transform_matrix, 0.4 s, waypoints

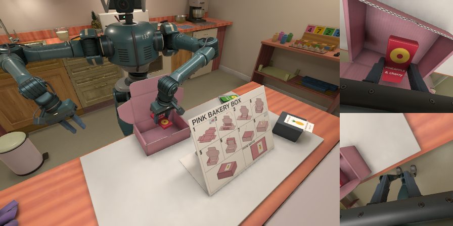R 436 -311 968, 3 35 -94, -6 -93 -35, 34. L 448 41 931, -27 -9 -96, 32 -95 0, 50. Base. Camera 1025 -99 1426, -75 24 -61, 31 95 -1
right matrix: 0.998 -0.062 0.030 0.436 -0.069 -0.934 0.350 -0.311 0.007 -0.351 -0.936 0.968; gripper: 0.034
left matrix: 0.908 0.318 -0.272 0.448 0.305 -0.948 -0.089 0.041 -0.286 -0.002 -0.958 0.931; gripper: 0.050
base: 0.000 0.000 0.000

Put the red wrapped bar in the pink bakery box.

right matrix: 0.998 -0.062 0.030 0.436 -0.069 -0.934 0.352 -0.311 0.006 -0.353 -0.936 0.968
left matrix: 0.939 0.199 -0.279 0.460 0.190 -0.980 -0.059 -0.012 -0.285 0.002 -0.958 0.932; gripper: 0.048
